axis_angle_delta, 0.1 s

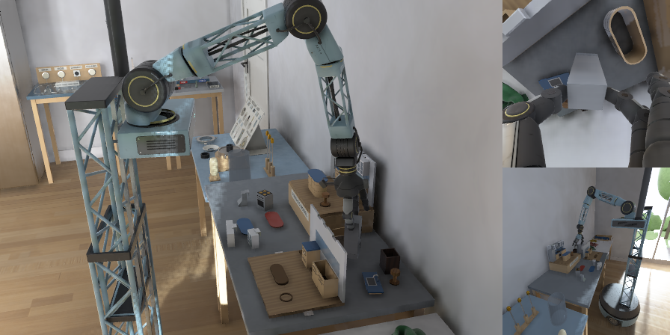R 707 17 187, 13 -5 -99, 42 91 1, 50, tips 0 -38 176, 30 98 175, 0 36 178, -30 98 175. Base. Camera 301 -1463 1046, 3 92 -40, 100 -5 -3

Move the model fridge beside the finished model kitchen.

position: 0.0 0.0 0.1; gripper: 3.6; thumb: 0.0 1.4 -0.3; index: 0.0 0.0 0.0; middle: 0.0 -2.1 -0.6; ring: 0.0 0.0 0.0
base: 0.0 0.0 0.0
